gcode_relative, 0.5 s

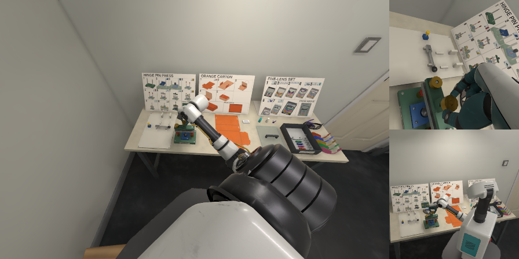R 491 -361 178, 1 0 -100, 100 2 1, 11, tips 16 29 124, 15 65 125, 7 45 63, -10 43 56, -22 42 51. Base. Head -41 51. Camera 48 -56 763, 47 -41 -78, -66 -75 0

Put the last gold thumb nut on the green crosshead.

G91 G1 X-21.3 Y-35.1 Z-26.0 A-0.1 B0.0 C-0.8 S0.0
